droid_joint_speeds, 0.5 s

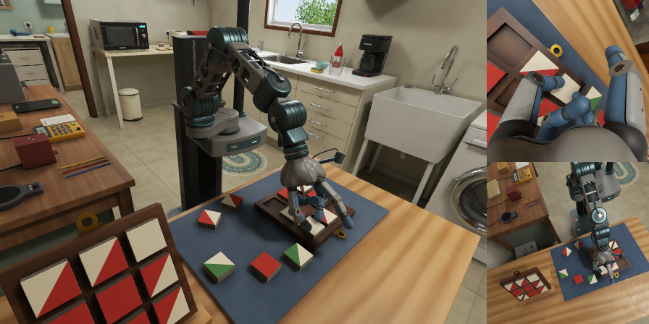R joints 64 -66 31 92 1 26 86, 695 -129 59, 52 1 -85, 10 -99 5, 27, tips 0 -21 157, 94 0 157, 0 25 160, 23 0 99. Torso joints 528. Base. Camera 970 -569 494, -68 52 -51, 58 81 6

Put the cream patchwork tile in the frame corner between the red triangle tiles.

[0.00, 0.00, 0.00, 0.01, 0.00, -0.01, 0.00, 0.92, 0.000, -0.034, 0.008, 0.000, 0.000, 0.000, 0.000, 0.026, 0.012, 0.000, 0.000, 0.000, 0.000, 0.000, 0.000, 0.000]
